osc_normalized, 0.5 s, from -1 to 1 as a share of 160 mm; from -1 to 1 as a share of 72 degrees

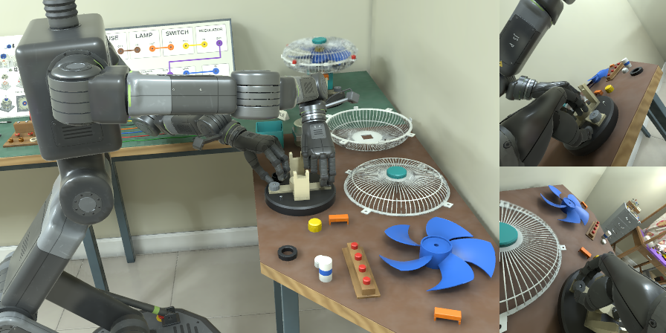R 530 -148 48, 0 0 -100, -20 -98 0, 17, tips 15 30 124, 23 62 125, 5 62 125, -10 43 56, -22 42 51. L 418 -101 50, 35 -45 -82, -51 65 -57, 29, tips 15 -25 124, 24 -69 125, 6 -69 126, -10 -40 66, -21 -39 60. Camera 110 -1194 688, 19 86 -47, 96 -26 -7

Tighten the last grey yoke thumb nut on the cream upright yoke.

[-0.003, 0.000, -0.001, -0.003, 0.003, -0.588, 0.96, 0.000, 0.000, 0.000, 0.000, 0.000, 0.000, 0.000, 0.000, 0.000, 0.000, 0.000, 0.000, 0.000, 0.000, 0.000, 0.000, 0.001, 0.000, 0.000, 0.000, 0.000, 0.03, -0.002, -0.006, 0.004, 0.000, 0.000, 0.000, 0.000, 0.000, 0.000, 0.000, 0.000, 0.000, 0.000, 0.000, 0.000]
